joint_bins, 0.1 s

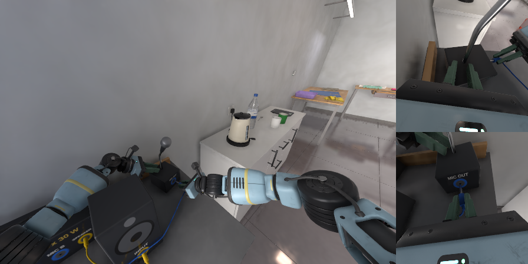R joints 105 11 -115 70 -129 7 40, 636 76 834, 47 69 -55, 83 -56 1, 13. L joints 77 29 -41 54 -82 58 -65, 704 218 875, 43 -73 -53, -86 -51 -1, 24. Torso joints 427. Base. Camera 190 -1 1364, 88 0 -47, 0 -100 0

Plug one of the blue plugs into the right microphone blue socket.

128 126 127 125 129 127 128 1 128 128 128 127 128 128 128 56 128 128 128 128
